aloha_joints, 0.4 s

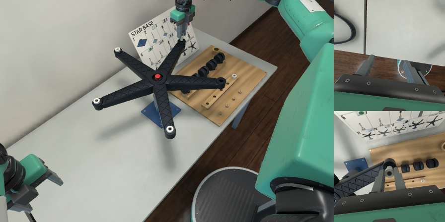R joints 93 57 -89 89 -88 92 -134, 638 -389 280, 2 1 -100, -23 -97 -2, 22. L joints 104 65 -95 98 97 -97 21, 576 420 338, 0 0 -100, -21 -98 0, 72. Torso joints 628. Base. Camera 243 350 843, 32 -47 -82, -85 -52 -3
[1.822, 1.131, -1.661, 1.703, 1.697, -1.687, 0.369, 0.65, 1.624, 0.987, -1.560, 1.552, -1.544, 1.600, -2.342, 0.20, 0.628, 0.000, 0.000, 0.000]

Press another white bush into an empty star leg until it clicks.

[1.822, 1.131, -1.661, 1.703, 1.697, -1.687, 0.369, 0.65, 1.585, 0.992, -1.565, 1.546, -1.552, 1.561, -2.354, 0.00, 0.628, 0.000, 0.000, 0.000]
